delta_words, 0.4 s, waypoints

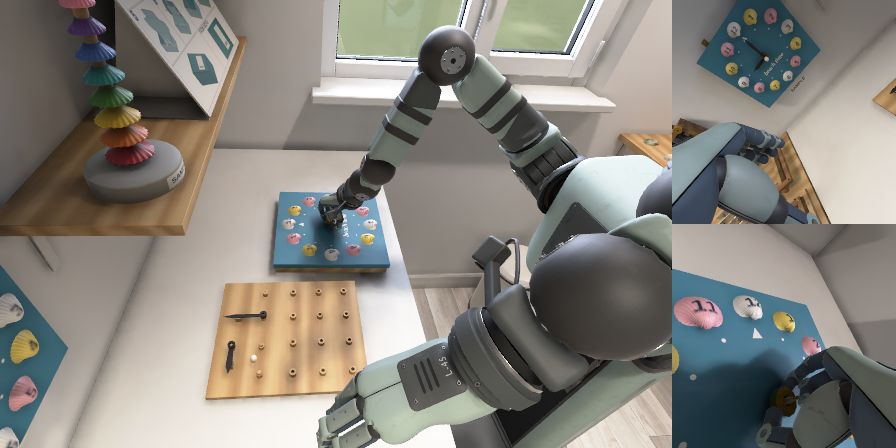R 26 638 700, 0 100 -5, -58 4 81, 10, tips 14 24 91, 15 55 91, 5 38 53, -9 36 47. L 65 338 124, 0 100 0, 98 0 19, 81, tips 13 10 103, 18 -89 104, 3 -89 105, -11 -90 102. Base. Camera 672, 4 67 74, 100 -7 0

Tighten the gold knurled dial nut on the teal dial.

R right 2 near 1 cw 49 tipright 3 close 10t500508497i501491496m500500500r500500500 L right 0 B500500500
